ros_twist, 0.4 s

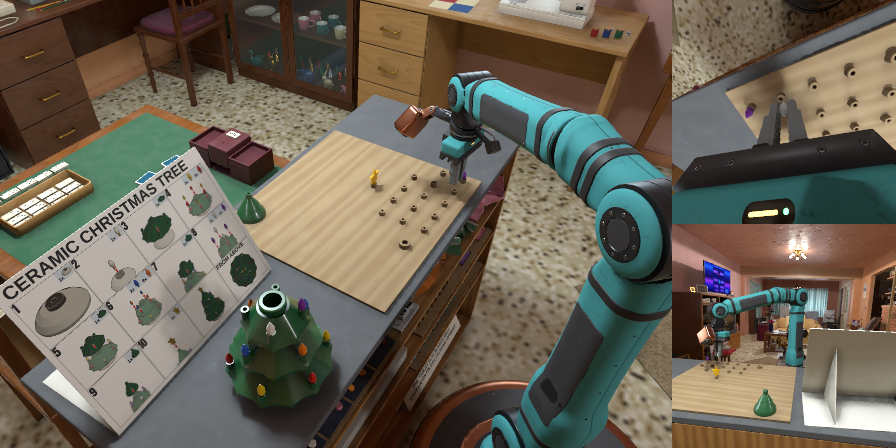R 372 -429 61, 0 0 -100, 30 95 0, 11. Camera 227 590 812, 31 -67 -67, -91 -41 -1

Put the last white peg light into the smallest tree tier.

twist: {linear: {x: 0.061, y: 0.199, z: 0.086}, angular: {x: -0.01, y: 0.00, z: -0.23}}
gripper: {position: 0.008}
